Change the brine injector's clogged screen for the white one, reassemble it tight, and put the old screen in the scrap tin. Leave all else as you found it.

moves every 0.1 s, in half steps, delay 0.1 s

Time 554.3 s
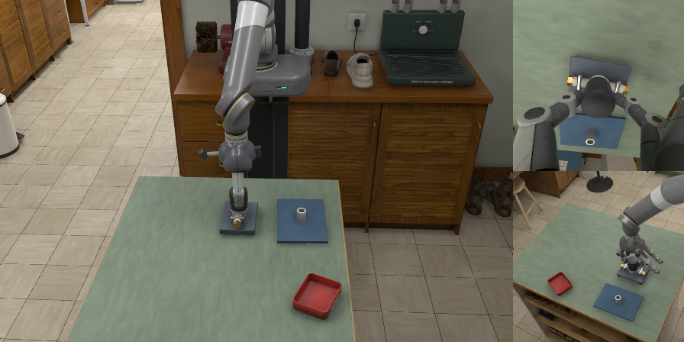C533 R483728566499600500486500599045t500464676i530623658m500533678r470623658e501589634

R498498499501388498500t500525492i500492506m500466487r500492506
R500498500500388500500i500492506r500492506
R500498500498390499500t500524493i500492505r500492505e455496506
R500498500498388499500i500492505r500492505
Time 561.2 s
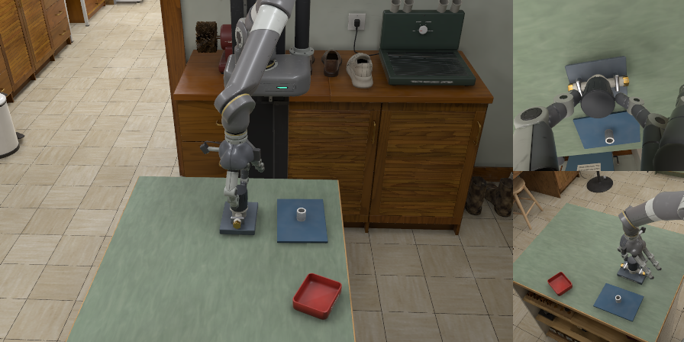C533 R483727566500600500528500596057t500459676i530625657m500539678r470624657e520595632

R500500500
Rt500504500m500496500
R500500500500498500500t500505500m500495500
hold
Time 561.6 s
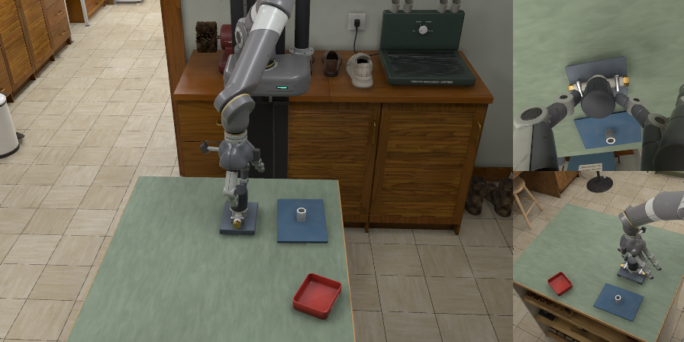C533 R483727566500600500528500596054t500460676i530625657m500537678r470624657e520595632

R500500500500498500500t500505500m500495500
R500500500500496500500t500505500m500495500
R500498500500490500500t500504499m500494499e488494502
R500498500500478500500t500512496i500495504m500480494r500495504
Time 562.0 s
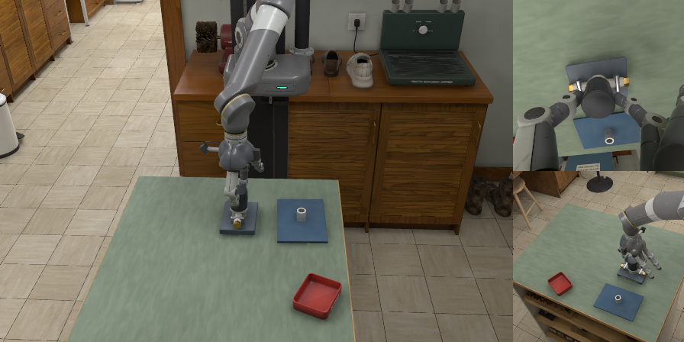C533 R483727566500600500527500596047t500463676i530625657m500534678r470624657e520595632

R500500500500440500500t500521493i500493506m500468488r500493506
R500500500500404500500t500523493i500493506m500466487r500493506
R500498500500388500500t500523493i500492506m500465487r500492506
R500498500500386500500i500492506r500492506
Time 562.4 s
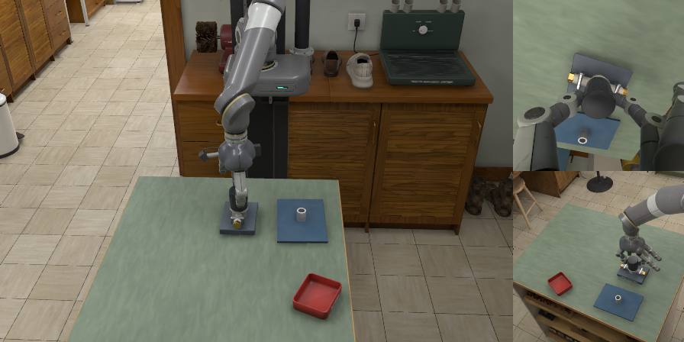C533 R483728566500600500472500596044t500465675i530618663m500532677r470618663e514592632

R500498500500386500500i500492506r500492506
R500498500501386498500i500492505r500492505
R500498500501386498500i500492505r500492505
R502498501500386500500i500492505r500492505
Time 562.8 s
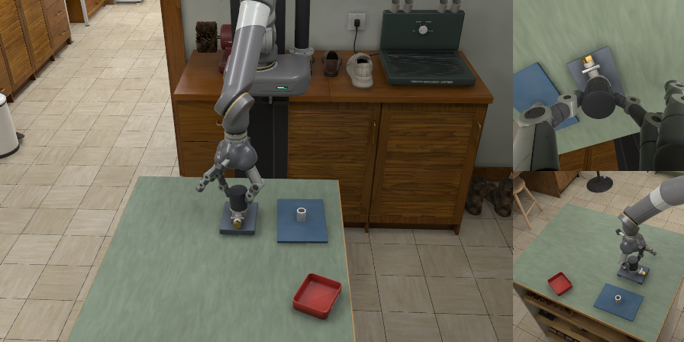C533 R483728566500600500408500539044t500465675i530608669m500532677r470608669e504589633

R502496501500386500500i500492504r500492504
R502496501501386498500
R500498500501386498500e448496506
R502498501500386500500i500495502r500495502
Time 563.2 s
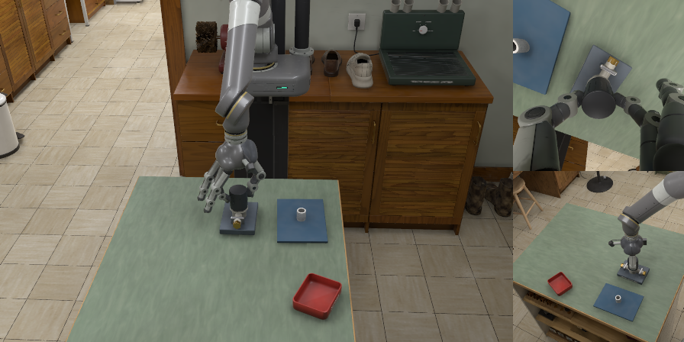C533 R483727566500600500412500453044t500466675i530599674m500532678r470599674e494588634

R502496501500386500500
R502498501501386498500
R502498501501388498500
R502496501501388498500
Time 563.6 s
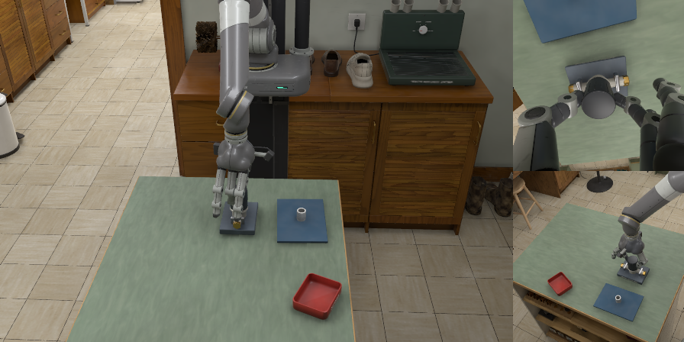C533 R483727566500600500481500402044t500466675i530595676m500532678r470596676e485588635

R502498501500388500500
R502498501500390500500
R502496501502392501500
R502496501503392499500
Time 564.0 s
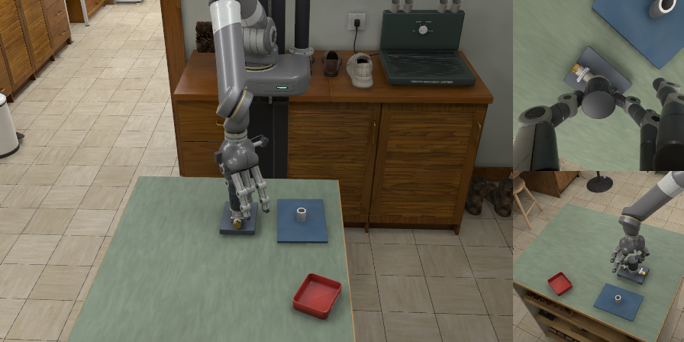C533 R483727566500600499554500416044t500465675i530595676m500532678r470595676e476589636

R501498503501392498500
R501498503500392500500
R501496503500392500500
R502496501500394500500
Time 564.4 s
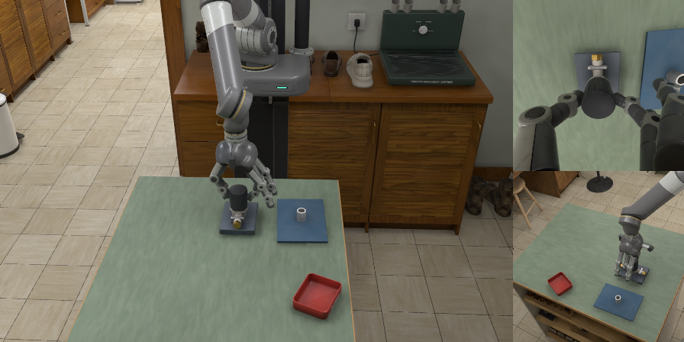C533 R483727566500600500600500494043t500465675i530595676m500532678r470595676e468591637

R501498503500396500500
R499498502500398500500
R501498503500396500500e451524504
R501498503502390501500e418546506
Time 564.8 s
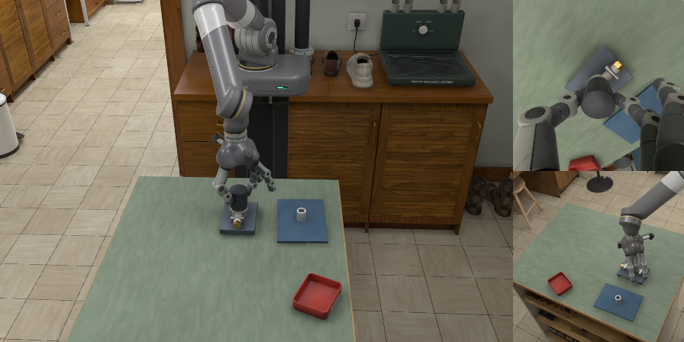C533 R483727566500600500573500568043t500465675i530595676m500532678r470595676e461594638

R501498503500398500500e406560508
R500498500500424500500e435546507
R500496500500452500500
R500498500500478500500
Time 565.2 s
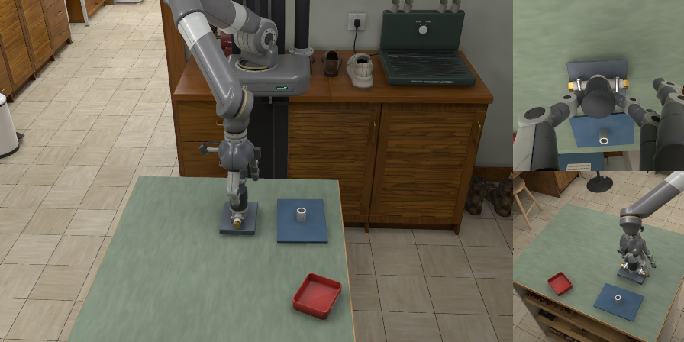C533 R483727566500600500514500599044t500465675i530595676m500532678r470595676e445604639

hold
hold
Rt500520494m500470489
Rt500508498m500487497
R500498500500502500500t500499500m500501500
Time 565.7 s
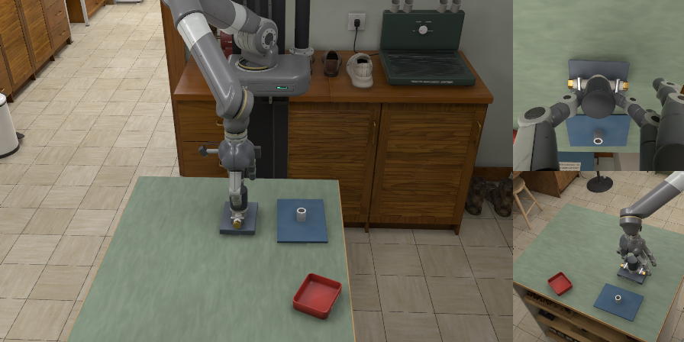C533 R483727566500600500508500600044t500465675i530595676m500532678r470595676e444604639

R500500500500512500500t500498500m500502500
R502502501500552500500t500497500m500502500e546464497
R501502503500594500500t500496500m500503500e594436492
R502496501500608500500t500496500i500512494m500505500r500512494e588446494
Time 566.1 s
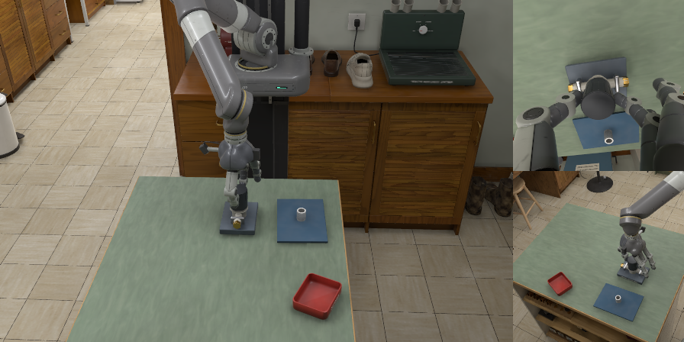C533 R483727566500600500536500593050t500462676i530595676m500535678r470595676e448601639

R498496499500608500500t500496500i500520489m500504500r500520489
R496498500500606500500t500497500i500520488r500520488
R498500499499604502500t500499500i500516489r500516489
R502500501499604502500i500511491r500511491
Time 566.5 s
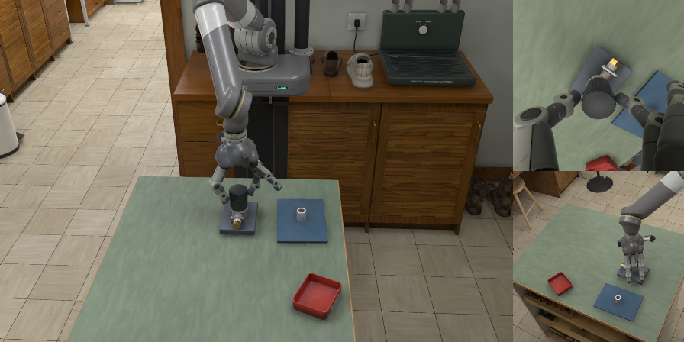C533 R483727566500600500593500536057t500458676i530614666m500539678r470614666e462593638

R502500501500604500500t500501500i500508493r500508493
R499498502500606500500i500505496r500505496
R498500499500608500500r500503497
R500500500500608500500i500501499
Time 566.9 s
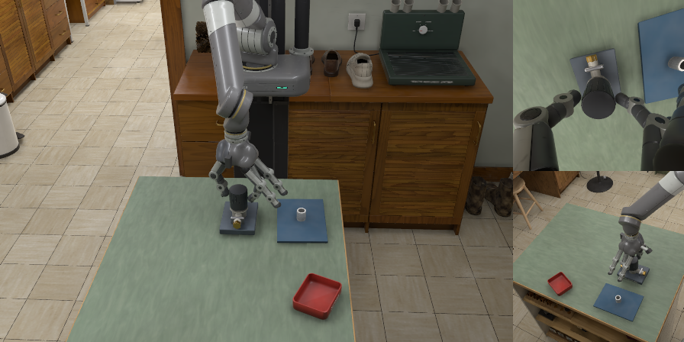C533 R483727566500600500594500466057t500458676i530623658m500539678r470623658e470590637

R500500500500608500500
R500500500500608500500r500504496
R500498500500610500500i500504496r500505496
R502498501500610500500i500505496
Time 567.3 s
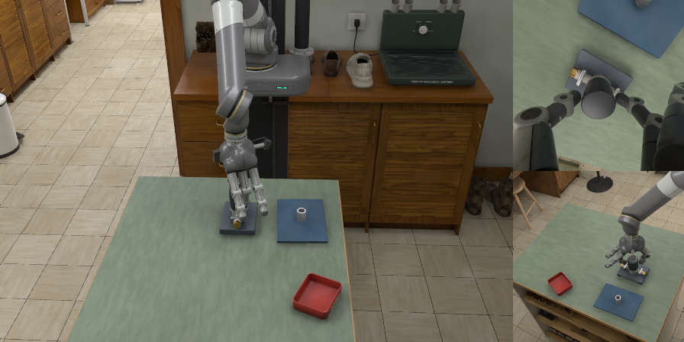C533 R483727566500600500537500407057t500459676i530620661m500539678r470620661e478589636

R501500503500612500500r500504496
R499500502500614500500i500504496r500501499
R500500500500614500500i500501499
R500500500500614500500
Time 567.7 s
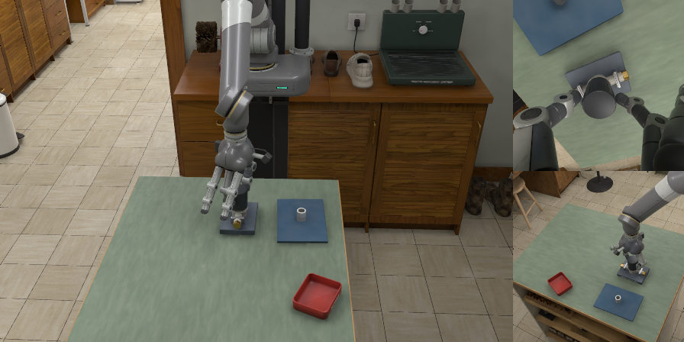C533 R483727566500600500442500418057t500459676i530624657m500539678r470625657e487588635

R500500500499614502500e536500497
R500500500499614502500
R500500500500616500500
R500500500500614500500
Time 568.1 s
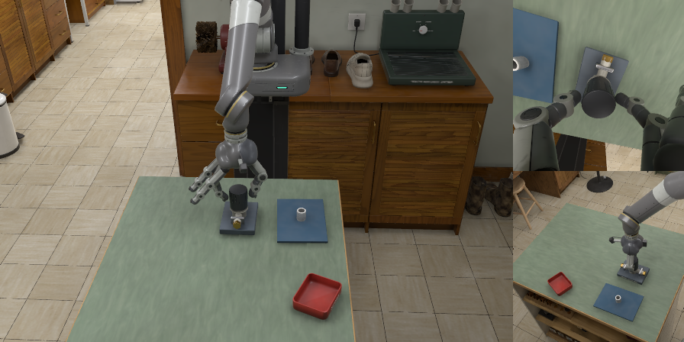C533 R483727566500600500400500494057t500459676i530625657m500539678r470625657e496588635

R500500500500614500500
R502500501500616500500
R500500500499614502500
R500500500499614502500
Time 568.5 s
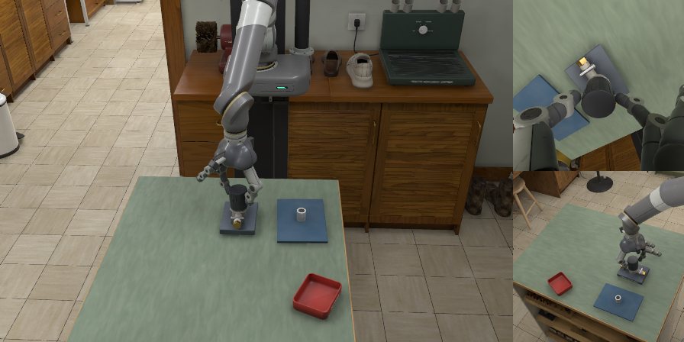C533 R483727566500600500433500574057t500459676i530625657m500539678r470625657e506589634

R500500500500614500500
R500500500500608500500
R500500500500584500500
R500500500500554500500
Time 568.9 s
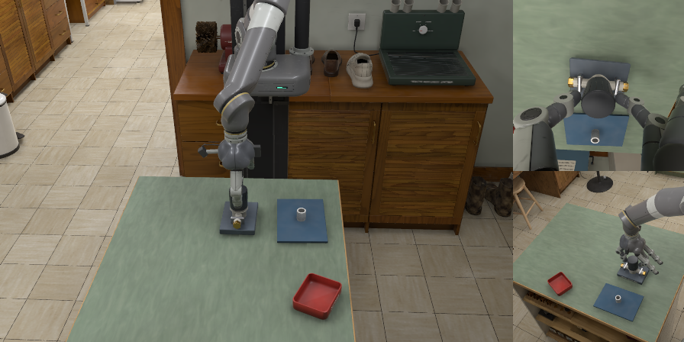C533 R483727566500600500511500599057t500459676i530625657m500539678r470625657e517593633

R500500500502526501500
hold
hold
Rm500499500
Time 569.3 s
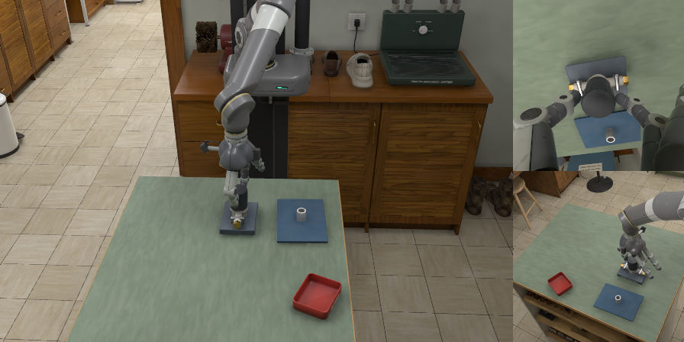C533 R483727566500600500529500596057t500459676i530625657m500539678r470625657e520595632

Rt500505500m500495500
R497500501498498499500
R497500501498496499500m500495500
R500500500500496500500t500505500m500495500
R500500500500492500500t500501500m500499500
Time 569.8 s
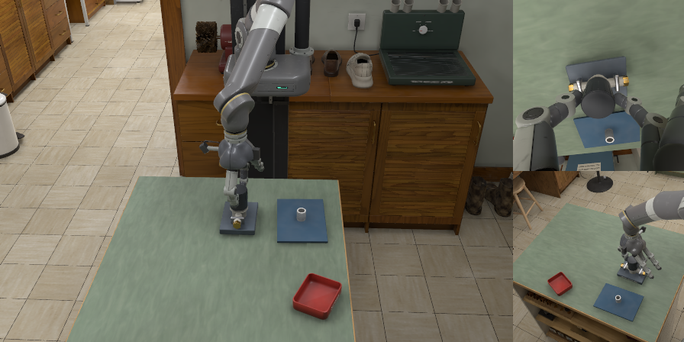C533 R483727566500600500527500596049t500462676i530625657m500535678r470625657e520594632

R500500500500478500500t500508498i500497502m500487496r500497502
R499500502500440500500t500517496i500494505m500474492r500494505e469486503
R500500500500404500500t500523493i500493506m500465487r500493506
R500498500500388500500i500492506r500492506
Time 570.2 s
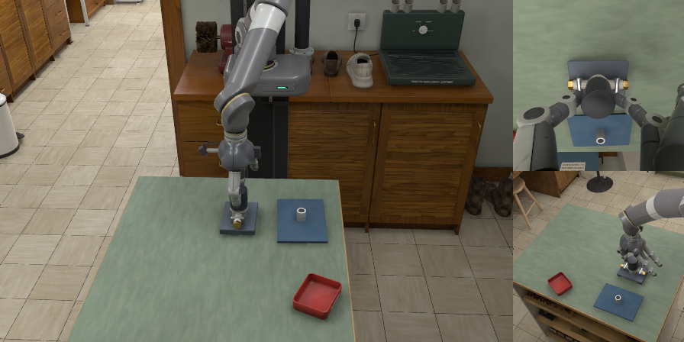C533 R483727566500600500513500599046t500463676i530623659m500533678r470623658e516593632

R500498500500386500500t500524493i500492506m500466488r500492506
R500498500500386500500i500492506m500466487r500492506
R500498500500388500500t500523493i500492505r500492505
R500498500500388500500i500492505m500465487r500492505
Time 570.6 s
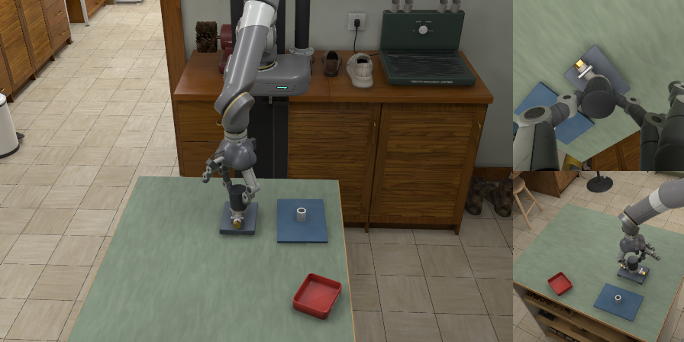C533 R483727566500600500433500575044t500465675i530614666m500532677r470614665e506590633

R500498500500386500500i500492505r500492505
R500498500500386500500i500492505r500492505
R500498500500386500500i500492505r500492505e450494506
R500498500501386498500
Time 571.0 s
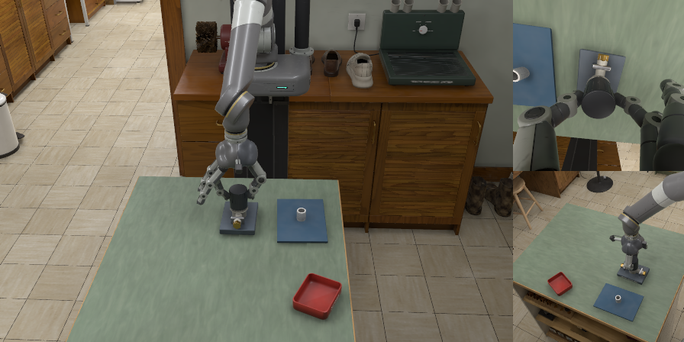C533 R483727566499600500401499485044t500465675i530604672m500532677r470604672e497588634

R500498500501388498500
R502498501500388500500i500499500r500499500
R502498501500386500500
R502498501500388500500
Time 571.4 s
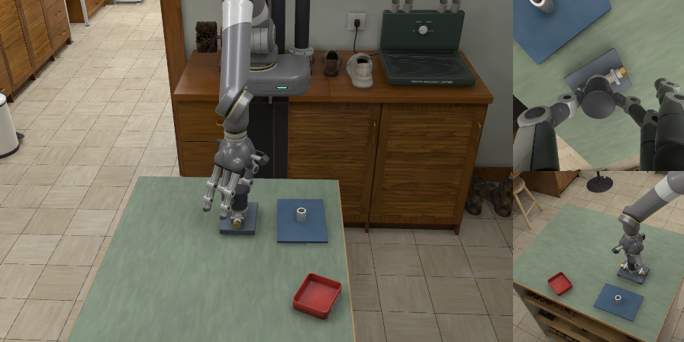C533 R483727566500600500449499414044t500465675i530598676m500532677r470598676e487587636

R502498501500388500500i500498500r500498501
R502498501500386500500
R502498501502388501500i500497501r500497501
R501498503502390501500
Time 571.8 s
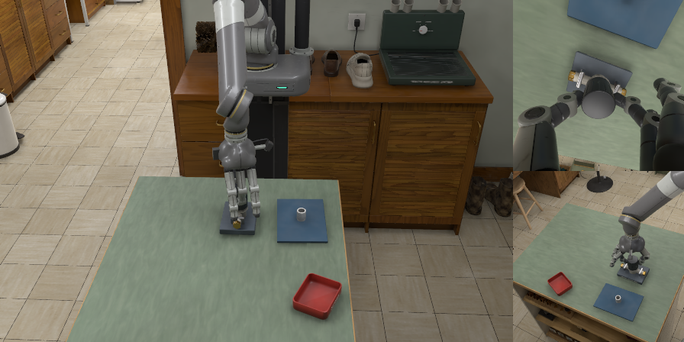C533 R483727566500600499534499406044t500465675i530596676m500532677r470597676e479588636

R501498503501390498500
R501498503501392498500
R501498503500392500500
R501498503500392500500
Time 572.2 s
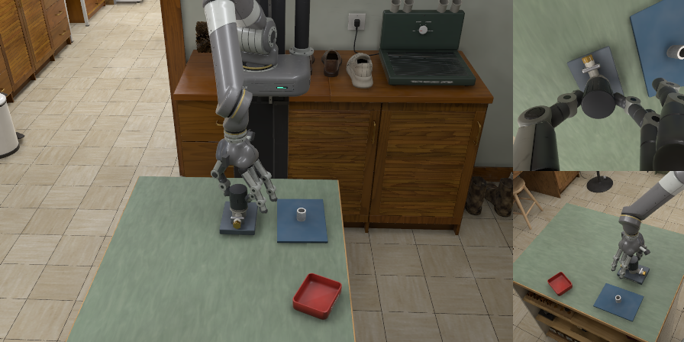C533 R483727566500600500593500463044t500465675i530595676m500532677r470595676e470590637

R499498502502392501500
R499498502502394501500
R499498502500396500500
R499498502500398500500e461516506
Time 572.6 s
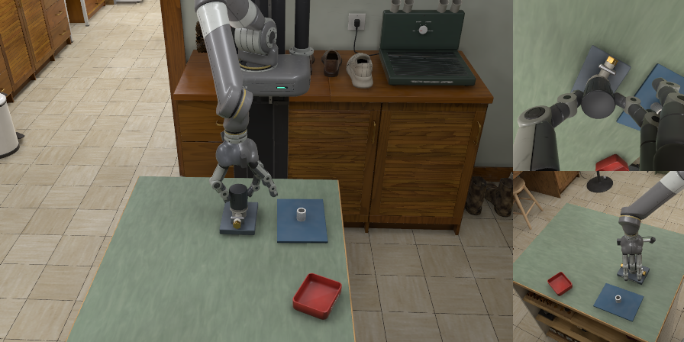C533 R483727566500600500590500544044t500465675i530594676m500532677r470595676e463593638

R501498503500396500500e437532507
R499498502500406500500e419546509
R499498502500428500500e440538506
R500496500500452500500
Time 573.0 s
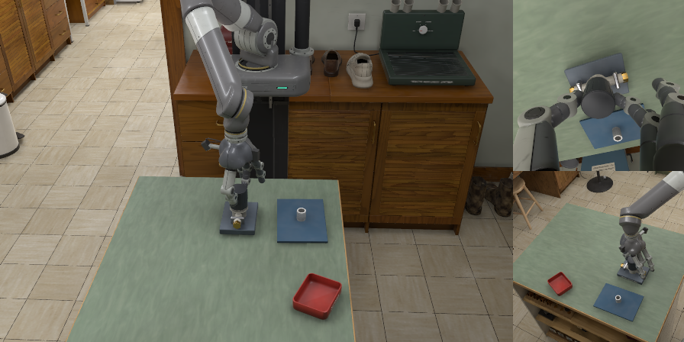C533 R483727566500600500533500594044t500465675i530594676m500532677r470595676e450600639

R500492500500474500500
R500490500498488499500
hold
R500490500
